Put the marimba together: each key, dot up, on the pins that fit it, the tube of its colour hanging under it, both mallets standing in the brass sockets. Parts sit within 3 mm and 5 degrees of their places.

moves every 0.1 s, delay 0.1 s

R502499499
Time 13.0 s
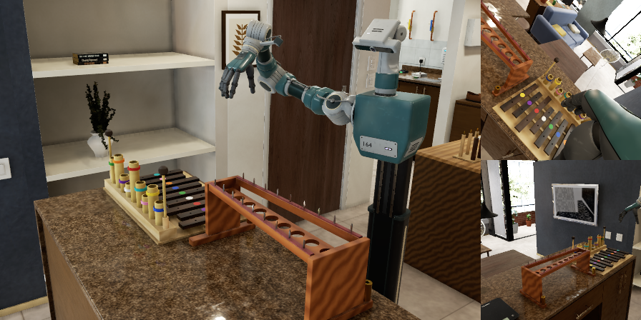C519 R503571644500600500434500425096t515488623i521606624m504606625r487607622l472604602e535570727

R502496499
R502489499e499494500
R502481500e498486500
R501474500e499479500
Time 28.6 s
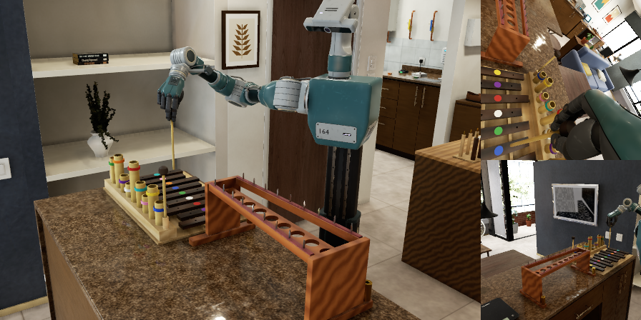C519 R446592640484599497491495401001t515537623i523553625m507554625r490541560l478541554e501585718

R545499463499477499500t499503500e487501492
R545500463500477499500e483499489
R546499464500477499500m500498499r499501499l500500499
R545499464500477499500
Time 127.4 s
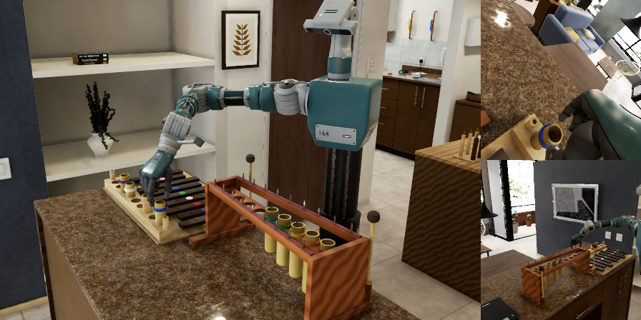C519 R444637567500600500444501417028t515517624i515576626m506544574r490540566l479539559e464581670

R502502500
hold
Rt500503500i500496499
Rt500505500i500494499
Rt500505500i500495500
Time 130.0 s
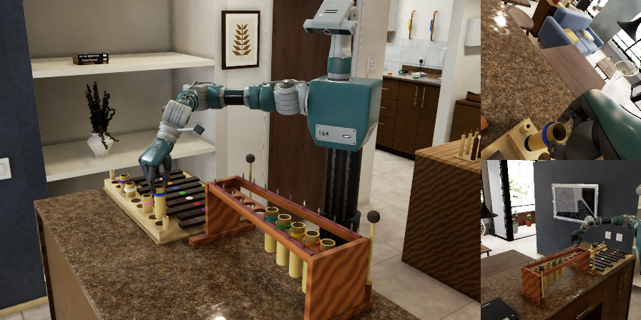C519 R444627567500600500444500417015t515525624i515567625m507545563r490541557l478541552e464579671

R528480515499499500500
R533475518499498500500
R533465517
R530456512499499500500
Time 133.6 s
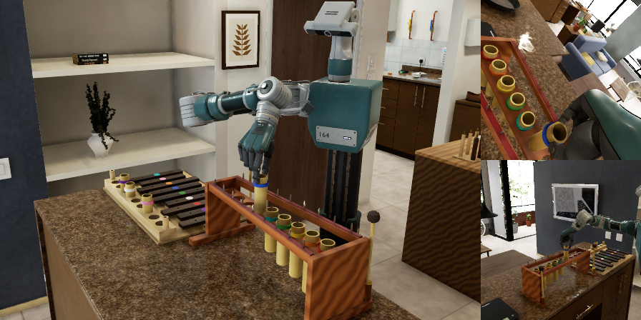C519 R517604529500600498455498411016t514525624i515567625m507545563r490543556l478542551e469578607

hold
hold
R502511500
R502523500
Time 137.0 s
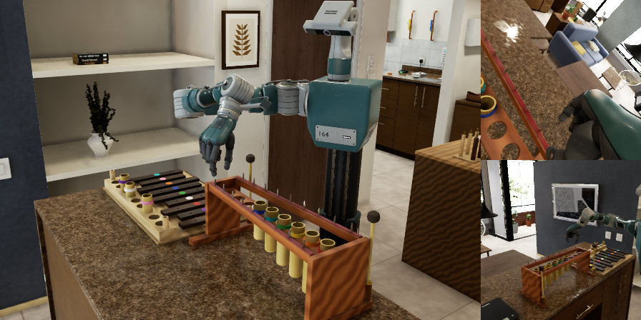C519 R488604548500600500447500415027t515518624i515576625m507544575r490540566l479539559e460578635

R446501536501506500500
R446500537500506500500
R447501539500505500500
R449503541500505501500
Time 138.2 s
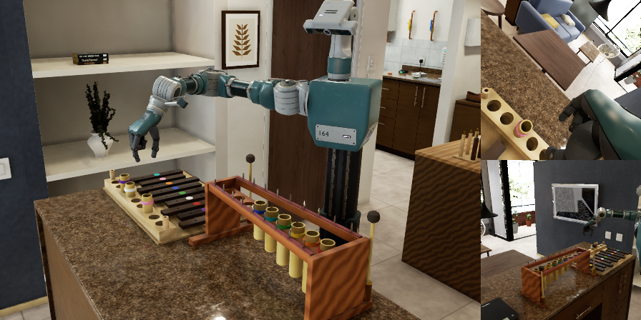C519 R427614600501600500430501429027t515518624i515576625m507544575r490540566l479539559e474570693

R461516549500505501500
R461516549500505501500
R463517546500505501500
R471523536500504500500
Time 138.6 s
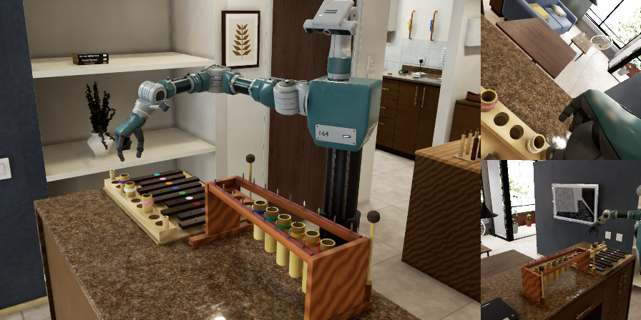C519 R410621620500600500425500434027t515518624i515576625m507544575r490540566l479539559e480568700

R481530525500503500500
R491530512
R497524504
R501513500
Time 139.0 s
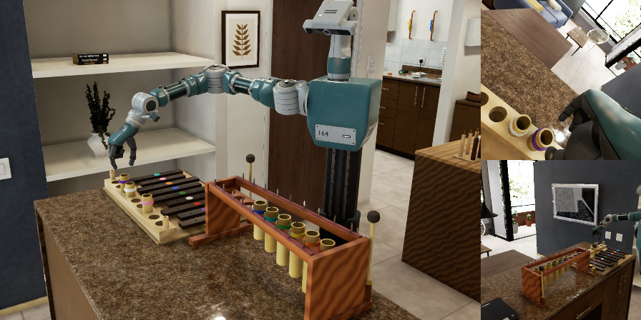C519 R402631629501600500423501436027t515518624i515576625m507544575r490540566l479539559e480567701

hold
hold
hold
R503507500
R504515500
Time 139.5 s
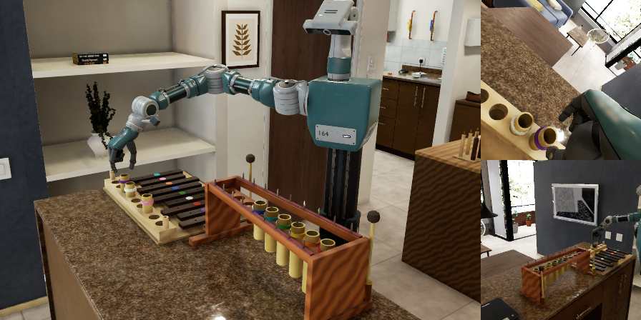C519 R402635629500600500423500436027t515518624i515576625m507544575r490540566l479539559e480567700

R504518499501500501500
R502515499e497506497
R502509500
hold
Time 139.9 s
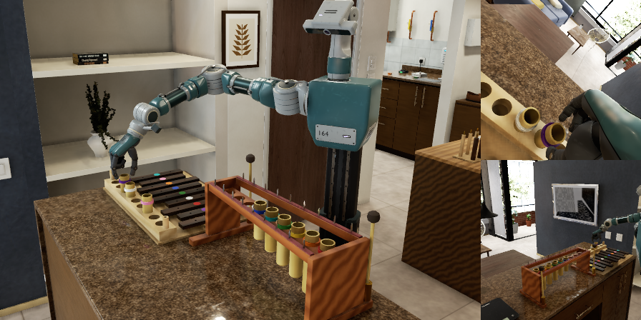C519 R403641629500600501423500436027t515518624i515576625m507544575r490540566l479539559e479568699

hold
R502499500t500503500i500497500
Rt500505500i500495500
Ri500495500
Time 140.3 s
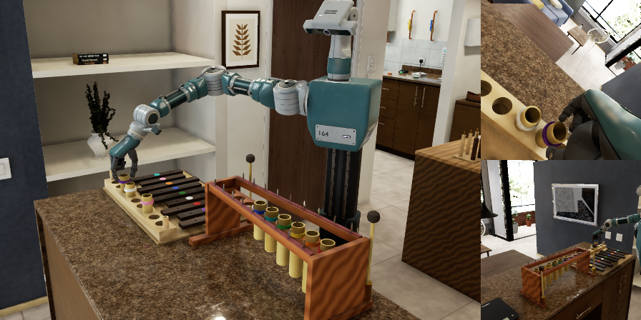C519 R403642629500600501423500436025t515519624i515575625m507544575r490540566l479539559e479569699

Rt500504500i500495500
Rt500503500i500495500
Rt500503500i500495500
Rt500503500i500495500
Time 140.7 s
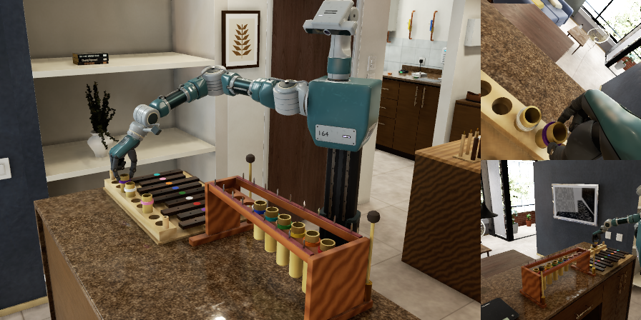C519 R403642629500600501423500436018t515524624i515569625m507544575r490540566l479539559e479569699

Rt500501500i500497500
Rt501506499i501493498m500500498r500500499l500500499
Rt501511498i502489497m500500497r500500497l501500497
R502498500t501513497i502488496m500500497
R502492500t501514497i502488497m500500497r500500497l501501497
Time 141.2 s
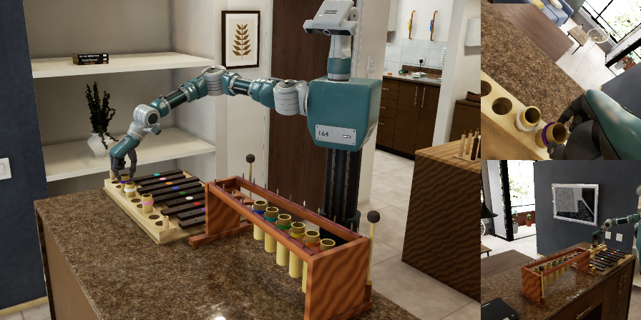C519 R403642629500600501423500436016t515524624i515566625m507544573r490540565l479539558e479569699

R502484500m500500497r500500497l501500498
R502477500i501488497m500500497l500500498
R502474499m500500497r500500497l500500498
R502477499
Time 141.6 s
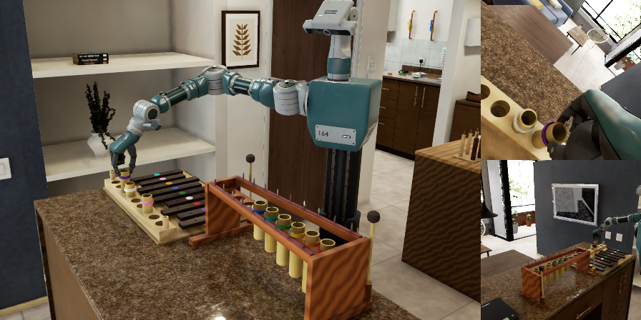C519 R403638629500600501423500436015t515525624i516567625m507544570r490540561l479539555e480568700

R502483499m500500497r500501497l500501498
R502490500
Rm500500497l500501498
Rr499501498
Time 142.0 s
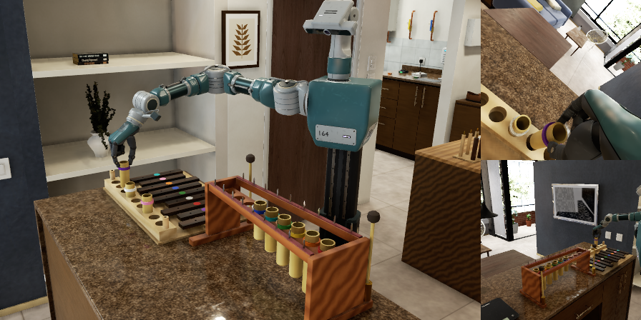C519 R403630629500600501423500436015t515525624i515567625m507544566r491541558l479540553e481568701

hold
R503499501m500501498r499501499l500501499
R510493505
R519487510500499499500
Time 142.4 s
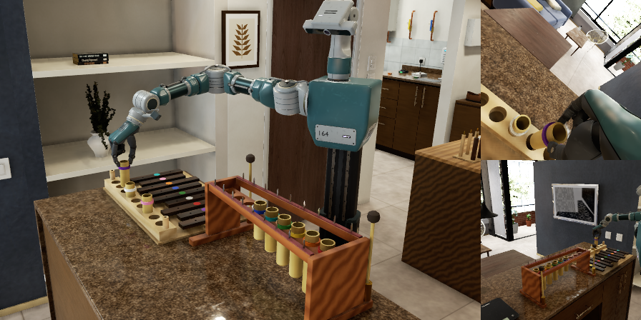C519 R403629629500600501423500436015t515525624i515567625m507544563r490542556l478541551e481568701

R529479514500497499500
R535475513500496499500
R540473500500496499500
R543472482500496499500e512497510
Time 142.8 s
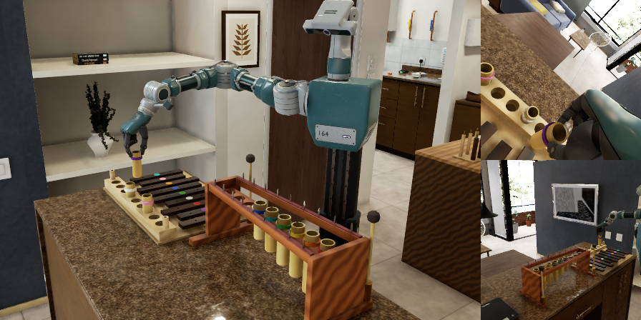C519 R415621635500600501425501434016t515525624i515567625m507545562r490542556l478542551e489564709

R543473466500495500500e501501501
R541474456500495500500
R540475453500495499500
R540476453500495499500
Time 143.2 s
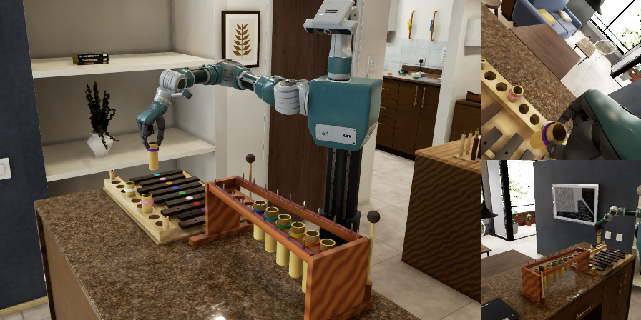C519 R432610621500600501430501429015t515525624i515567625m507545562r490542556l478542551e491563711

R540475453500495499500
R541475454500495500500
R541475454500496500500
R541476454500496500500
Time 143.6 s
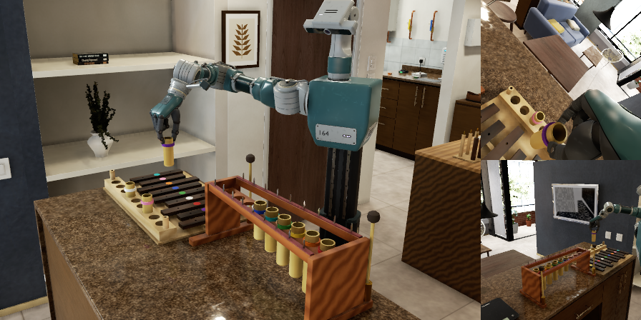C519 R448600602500600501435501424015t515525624i515567625m507545562r490542556l478542551e482565702

R542477454500495499500
R543479454500495499500
R544483454500495500500
R545488454500495500500e476514433
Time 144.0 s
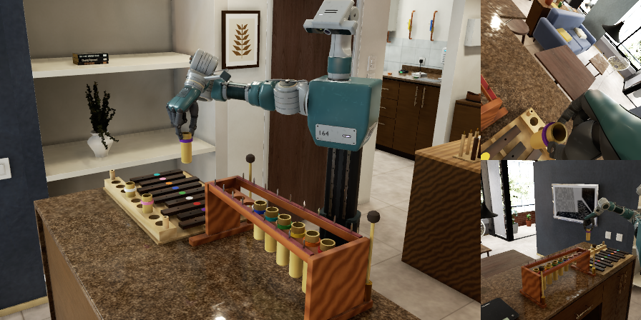C519 R464591583501600501440501420015t515525624i515567625m507545562r490542556l478542551e468572682

R547493454500495500500t499513497r500501499e482509434
R549497455500494500500
R549499455500494500500
R548499455500495500500
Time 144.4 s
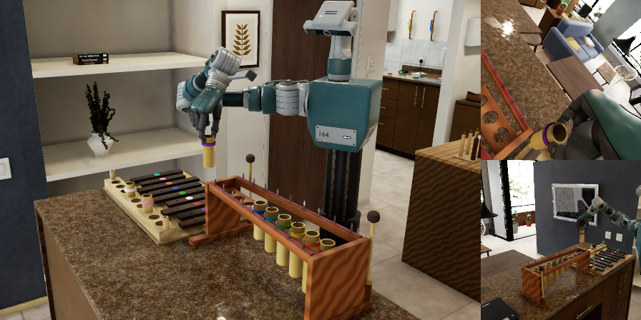C519 R483589565500600501446501416015t514525624i515567625m507545562r490543556l478542551e460577653

R548499455500495500500
R547501457499495500500
R542508462499496500500t502513497
R535516470499496500500
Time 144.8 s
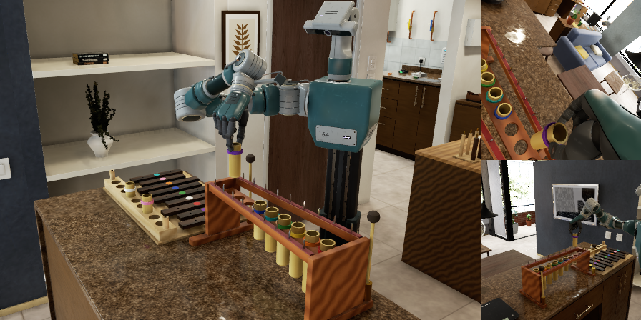C519 R502589546500600501452501412015t514525624i515567625m507545562r490543556l478542551e462577625

R523523481
R512527491
R505526497e499511505
R502522500
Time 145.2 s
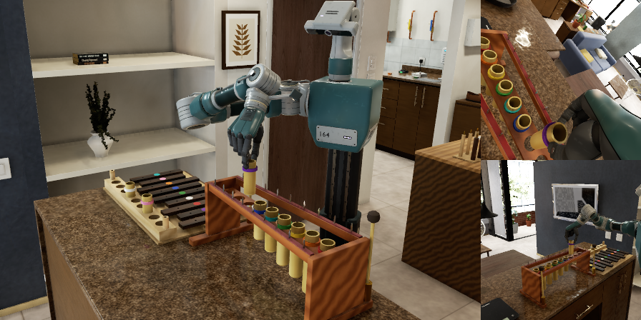C519 R510599539500600501454501411015t514525624i515567625m507545562r490543556l478542551e466581614

R502512500500500501500
hold
hold
hold
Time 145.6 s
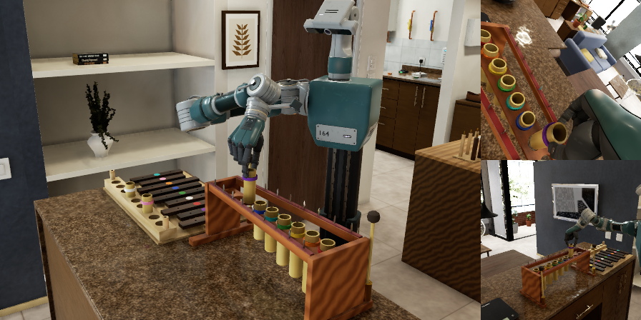C519 R510603539500600501454500411015t514525624i515567625m507545562r490543556l478542551e466583615

R501502502500500499500
R501505502
R501506502
R502505501
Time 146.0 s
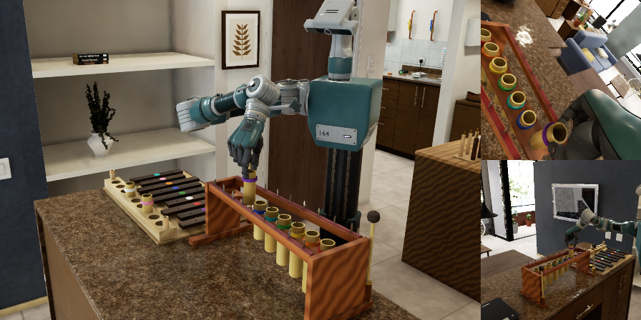C519 R510604539501600501454501411015t514525624i515567625m507545562r490543556l478542551e466584616

R502505500
R502505500
hold
hold
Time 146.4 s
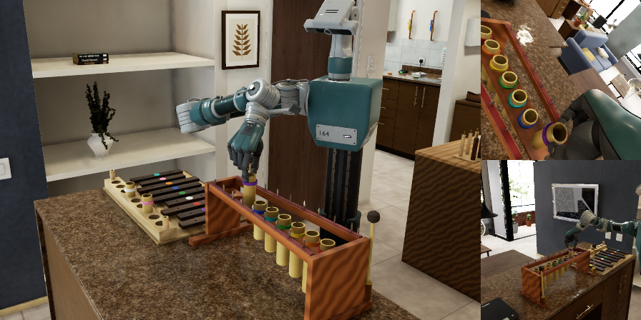C519 R510607539501600501454501411015t514525624i515567625m507545562r490543556l478542551e466585617

hold
R502509501
R502519501
R502528500
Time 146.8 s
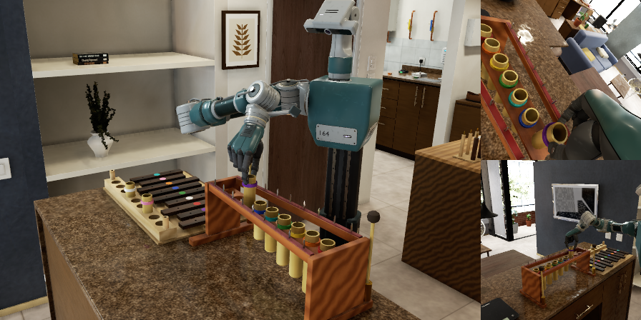C519 R510609539501600501454501411015t514525624i515567625m507545562r490543556l478542551e466586617

R502530500
R502526501499500500500
R502518501t502510498i502491498
R502509501t500503499i500497499
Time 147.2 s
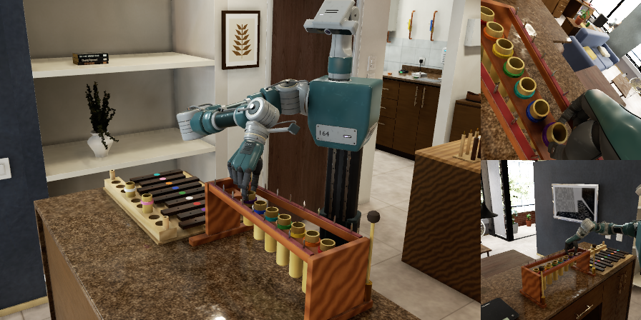C519 R510620539501600500454501411015t514525624i515567625m507545562r490543556l478542551e466592620

Rt500499500i500501500
Ri500501500
Rt500498500i500502500
Rt500498500i500502500
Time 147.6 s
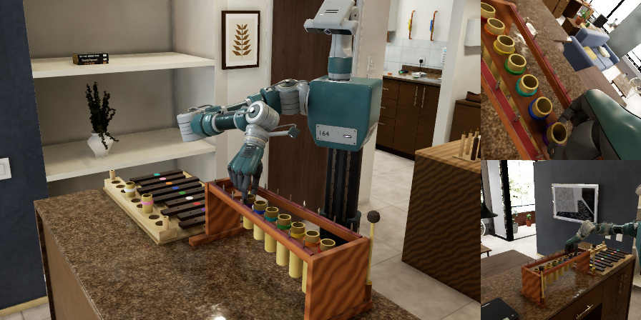C519 R510622539501600500454500411019t515523624i515569625m507545562r490543556l478542551e466593621

Rt500496500i500504500
Rt500497500m500499503r500499502l500499501
Rm500499507r500498506l501498505
Rm499499509r500499504l500499504
Rr500499503l501498504
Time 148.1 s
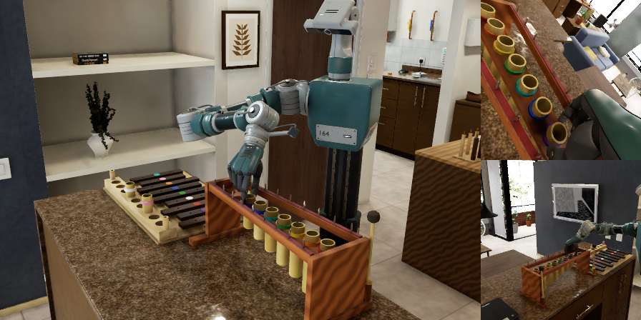C519 R510622539501600500454500411023t514520624i515573625m507544567r490541559l478540554e466593621

Rm500500505r500499505l500499504
Rm500500502l501499504
Rt501500500m500500502r500500504
hold
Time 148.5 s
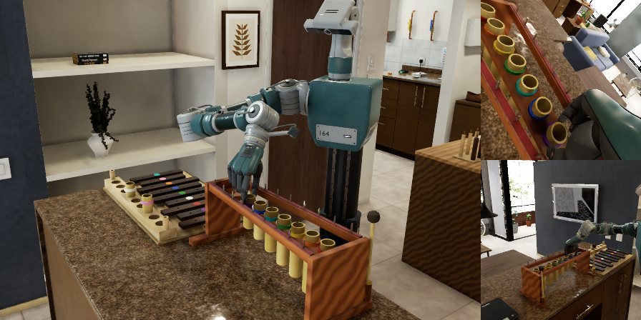C519 R510622539501600500454500411023t514520624i515573625m506543573r490540564l478539558e466593621

R501498500l500500501
R501487500
R501474501500500501500
R500462502
R495458504500500501500t500497500i500503500e496478499
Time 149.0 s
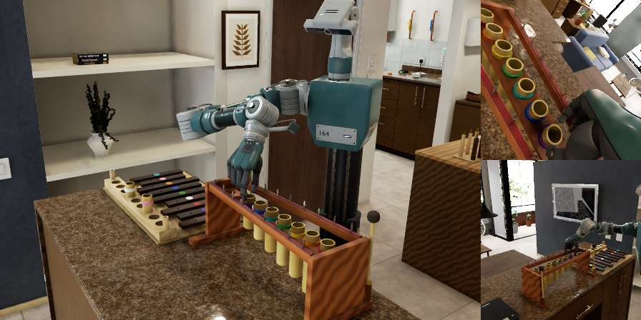C519 R510617539501600500454500411023t515520624i515573625m506543574r490540566l479539560e466591620

R475468512500502501500e491481520
R454483520500503500500t500498500
R442495527500504499500
R439499528500505500500
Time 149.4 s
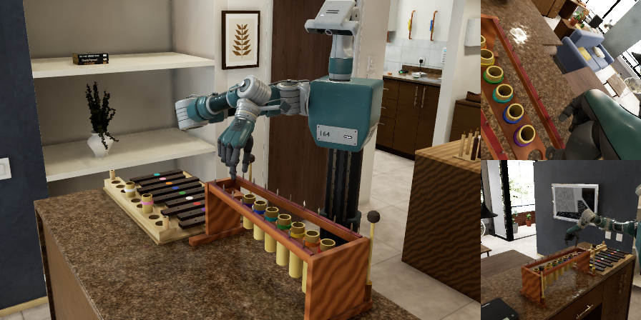C519 R500604543500600500453500412027t515517624i515576625m506543574r490540566l479539560e462584627

R440499527500505501500
R442499525501504500500
R441499525500504500500
R441501527500505500500
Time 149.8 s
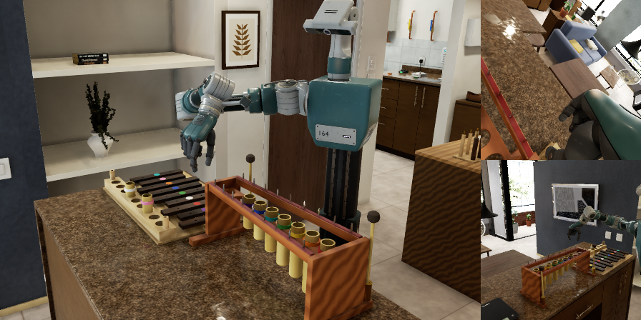C519 R474604554500600500447500415027t515517624i515576625m506543574r490540566l479539560e460583649

R443506531500505500500
R446512534500505501500
R453521538500504501500
R459529541500504501500
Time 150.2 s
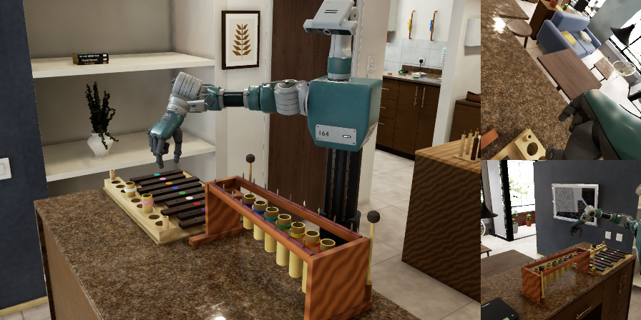C519 R450607566501600500442501419027t515517624i515576625m506543574r490540566l479539560e462580666

R466535542500504500500
R472537540500504500500
R480539531
R488539520
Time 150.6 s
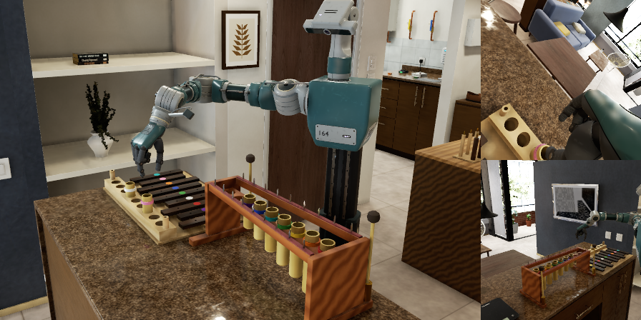C519 R434621583501600501437501422027t515517624i515576625m506543574r490540566l479539560e468573683

R495534509500501501500
R499526503
R501514500
hold
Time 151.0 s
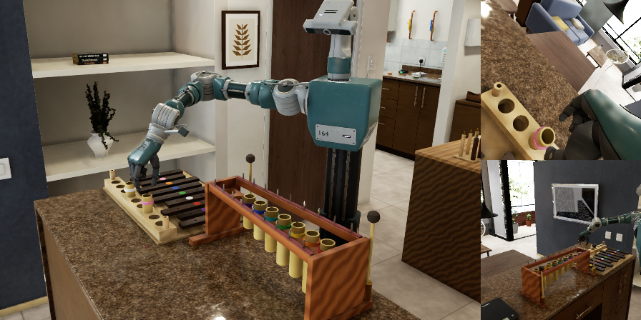C519 R430635588500600501436501423027t515517624i515576625m506543574r490540566l479539560e470572685

hold
hold
R503507500
R503515500
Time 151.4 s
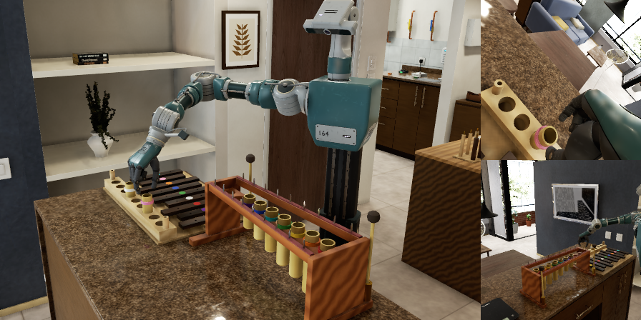C519 R430636588500600501436500423027t515517624i515576625m506543574r490540566l479539560e470572685

R503518501
R502514501
R502508501
R502503500
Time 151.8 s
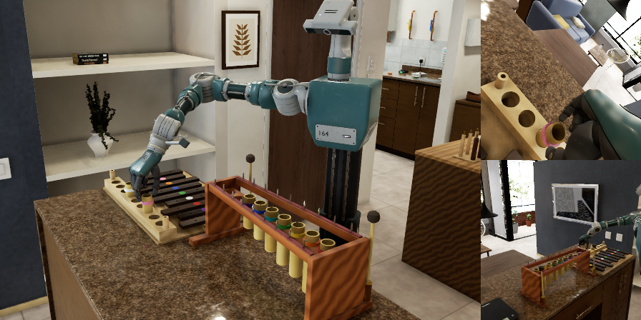C519 R431643588500600501436501423027t515517624i515576625m506543574r490540566l479539560e469573684

R502499500499500500500
R502499500t500503500i500497500
Rt500505500i500495500
Rt500505500i500495500
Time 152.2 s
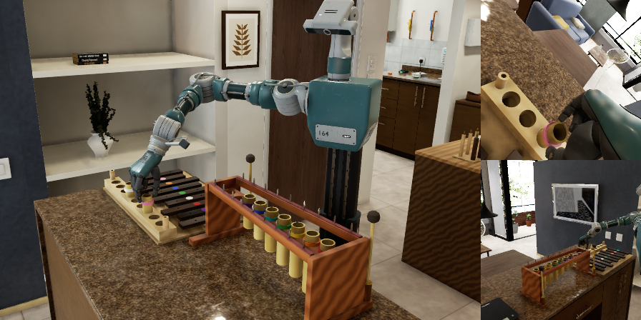C519 R431643588500600500436500423027t515518624i515576625m506543574r490540566l479539560e469573684

Rt500504500i500495500
Rt500504500i500495500
Rt500504500i500495500
Rt500504500i500494500
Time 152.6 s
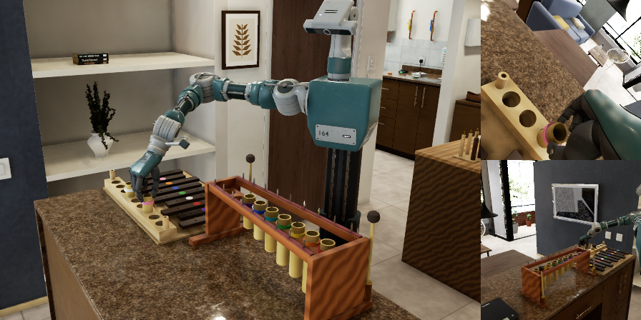C519 R431643588500600500436500423018t515523624i515570626m506543574r490540566l479539560e469573684

Rt500501499i500497499
Rt500506499i501492498m500500499r500500499l500501499
Rt501511497i502488496m500500497r500500497l501500497
R502498501t501513497i502488497l501501497
R502491501t501514497m500500497r500500497
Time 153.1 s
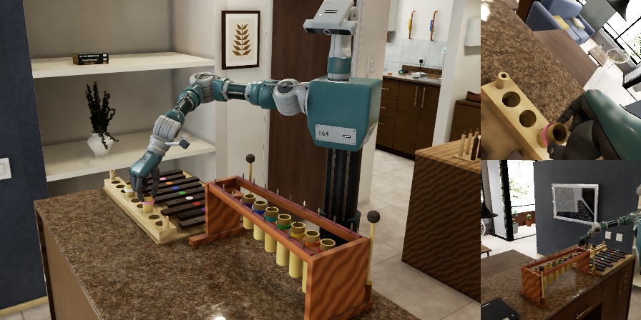C519 R431643588500600500436500423015t515524624i515567625m506543573r490540565l479539558e469573684

R502483500m500500497r500500497l501501498
R502477500t501513497i501488497m500500497l500500498
R502475501m500500497r500500497l500500498
R502478501
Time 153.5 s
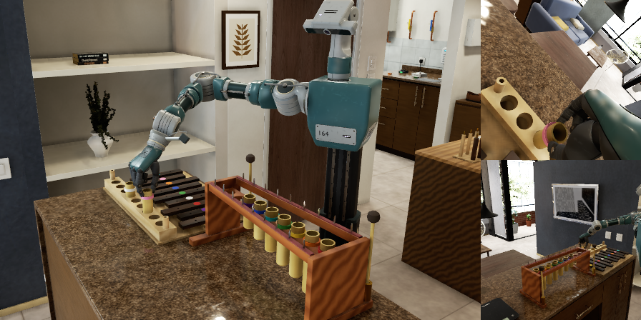C519 R431638588500600500436500423015t515526624i516567625m506543569r490540561l479540555e470572685

R502483500m500500497r500501497l500501498
R502490500
Rm500500497r500501498l500501498
hold
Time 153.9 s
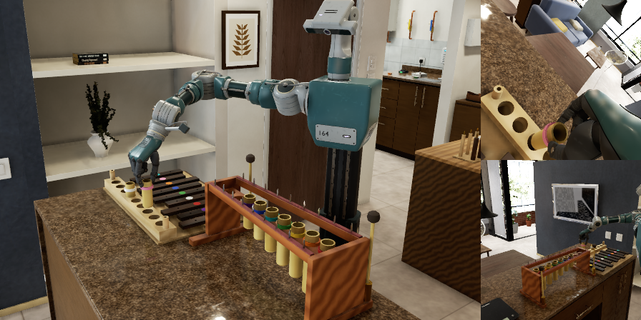C519 R431631588500600500436500423015t515526624i515567625m506543565r490541558l478541553e470571686

hold
R510493505500499500500m500501499r500501499l500501499e503499508
R520486511500498500500
R529478515500498500500
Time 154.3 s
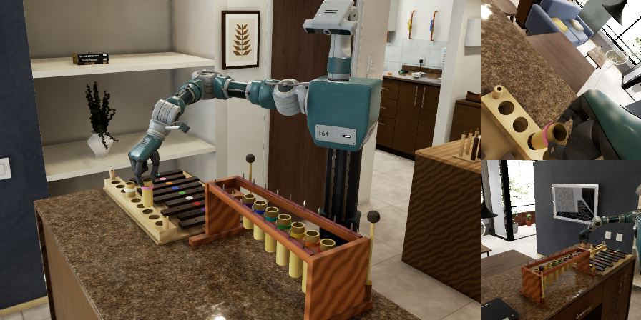C519 R432630589500600500436500423015t515526624i515567625m506544563r490541557l478541552e471571687

R535475516500498500500
R538467508500497500500
R538459497500497499500
R537454485500497499500
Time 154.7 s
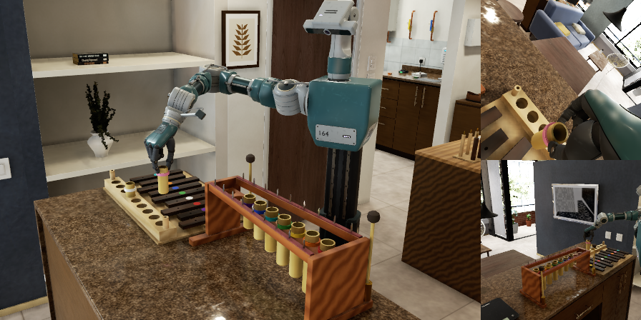C519 R445620594500600500439500421015t515526624i515567625m506544563r490542556l478542551e476566695

R537452477500497499500
R538452473501496500500
R540455470501496500500
R544465466500496500500
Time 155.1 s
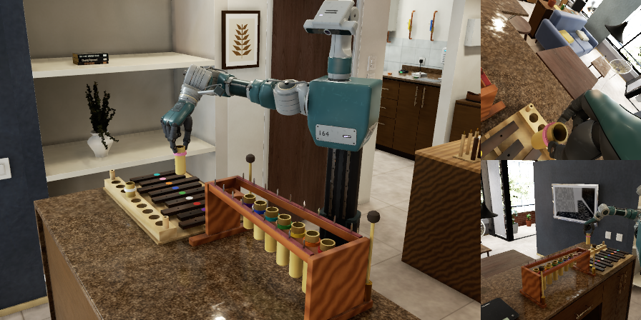C519 R457603588500600499442500419015t515526624i515567625m506544563r490542556l478542551e471570688

R548476462500496499500e475519436
R550487458500496499500
R551493457500495500500
R551498457500495500500
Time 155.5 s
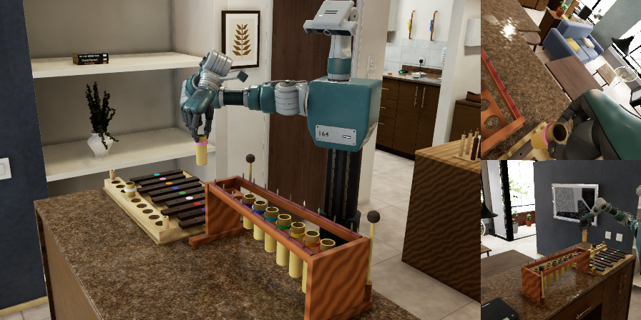C519 R477590572500600500447500415015t515526624i515567625m506544563r490542556l478542551e461578661

R550500459500495500500
R544508464500496500500
R537516470500497500500
R524524481500498500500
